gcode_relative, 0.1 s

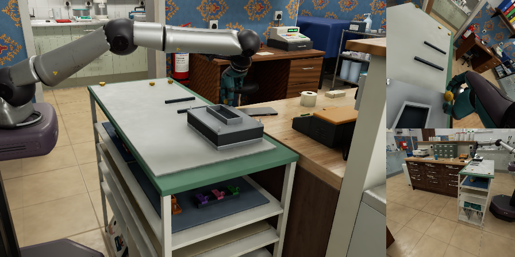R 711 -67 943, 0 0 -100, 19 98 0, 31, tips 15 24 124, 23 69 125, 6 69 125, -10 40 66, -22 40 59. Base. Camera 236 -1030 1294, 32 86 -40, 94 -34 2

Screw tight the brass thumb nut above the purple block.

G91 G1 X-0.2 Y0.1 Z0.4 A0.0 B0.0 C-1.0 S22.2
